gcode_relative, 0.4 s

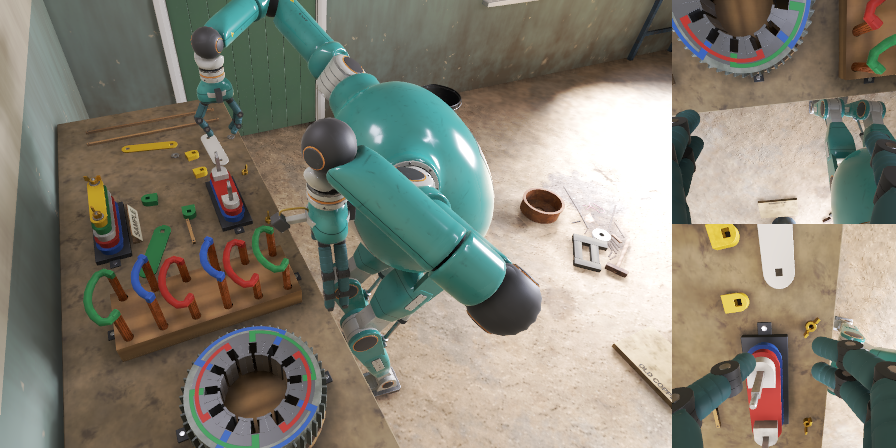R 409 -269 154, 0 1 -100, -98 -20 0, 44, tips 0 -31 146, 12 30 147, -12 30 147. L 269 357 271, 0 0 -100, 0 -100 0, 126, tips 0 75 145, 12 -74 147, -12 -74 147. Base. Camera 391 832 846, -20 -69 -70, -97 25 3

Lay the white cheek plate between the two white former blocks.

T1 G91 G1 X20.8 Y-86.3 Z-59.0 A0.0 B0.0 C1.4 S44.4
